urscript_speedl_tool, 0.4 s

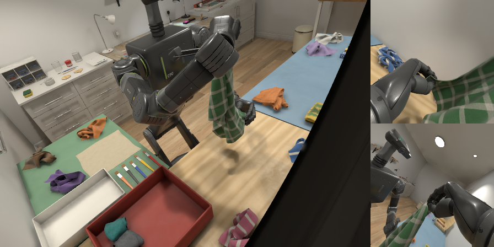R 68 246 647, 16 67 72, 15 -74 66, 0, tips 16 46 122, 23 58 125, 4 57 125, -13 51 122, -28 54 109. L 147 604 703, -31 5 -95, -94 11 32, 0, tips 14 -46 121, 22 -56 125, 4 -57 125, -13 -52 121, -28 -54 109. Base. Camera 1619, -11 64 76, 99 17 0

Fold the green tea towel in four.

speedl(in_tool([0.006, -0.064, 0.015, 0.10, -0.02, 0.02]), a=5) # right
rq_move(254) # right
set_thumb([0.000, 0.000, 0.000]) # right
set_index([0.000, 0.000, 0.000]) # right
set_middle([0.000, 0.000, 0.000]) # right
set_ring([0.000, 0.000, 0.000]) # right
set_little([0.000, 0.000, 0.000]) # right
speedl(in_tool([-0.002, -0.050, -0.069, -0.17, -0.29, 0.27]), a=5) # left
rq_move(255) # left
set_thumb([0.000, 0.000, 0.000]) # left
set_index([0.000, 0.000, 0.000]) # left
set_middle([0.000, 0.000, 0.000]) # left
set_ring([0.000, 0.000, 0.000]) # left
set_little([0.000, 0.000, 0.000]) # left
set_base([0.000, 0.000, 0.000])
